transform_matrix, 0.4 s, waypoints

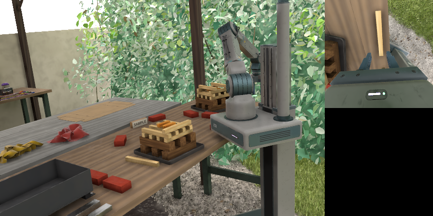R -307 -408 121, 1 0 -100, -52 85 0, 44. Base. Camera 878 1402 585, -28 -93 -24, -95 30 -9
matrix: -0.852 -0.524 0.009 -0.307 -0.524 0.852 0.003 -0.408 -0.009 -0.002 -1.000 0.121; gripper: 0.044
base: 0.000 0.000 0.000

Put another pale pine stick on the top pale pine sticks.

matrix: -0.853 -0.523 0.008 -0.318 -0.523 0.853 0.001 -0.403 -0.007 -0.003 -1.000 0.121
base: 0.000 0.000 0.001
